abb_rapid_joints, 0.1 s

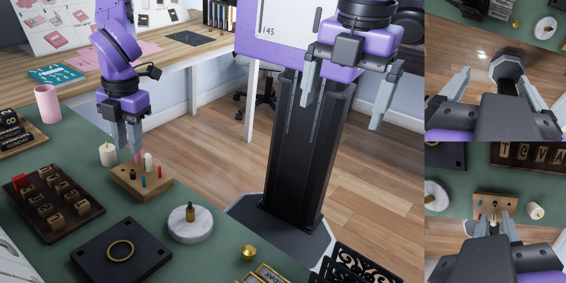R joints 115 25 50 88 -42 -76 58, 548 -132 118, 0 0 -100, 21 -98 0, 28. L joints 151 51 42 113 -26 -100 75, 442 242 291, 0 0 -100, 0 -100 0, 94. Torso joints 696. Base. Camera 925 370 528, -67 -50 -55, -61 79 3
T_ROB_R: MoveAbsJ [114.7,24.9,50.4,87.7,-42.5,-76.0,58.3], vmax, fine, tool0;
T_ROB_R: g_MoveTo 27.6;
T_ROB_L: MoveAbsJ [151.2,50.6,42.2,112.7,-25.8,-99.5,74.9], vmax, fine, tool0;
T_ROB_L: g_MoveTo 94.0;
Set_torso [695.6];
Set_base [0.0,0.0,0.0];

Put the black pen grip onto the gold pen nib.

T_ROB_R: MoveAbsJ [113.7,24.6,50.0,87.4,-43.5,-74.8,58.0], vmax, fine, tool0;
Set_base [-0.1,0.0,0.0];
